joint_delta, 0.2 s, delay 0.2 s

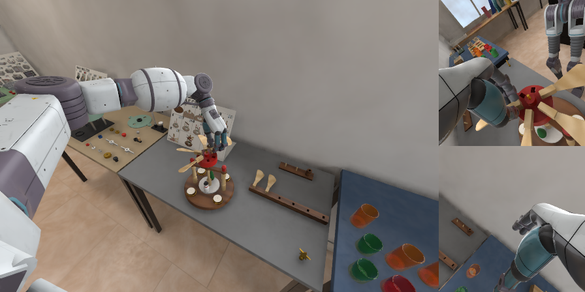R joints 1 113 15 120 91 -56 42, 560 -410 1332, 0 0 -100, 100 0 0, 119, tips 21 -14 152, 30 130 154, 6 130 155. L joints 91 46 -96 80 128 -82 -91, 641 223 1041, -10 -1 -100, 49 87 -5, 8, tips 21 -44 152, 33 -72 154, 10 -73 154. Torso joints 568. Base. Head 18 42. Camera 107 26 1555, 71 23 -67, 31 -95 0

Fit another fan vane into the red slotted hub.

Rt500500500 L495499501498497503497492t503471488i498514495m498514493 B500500500
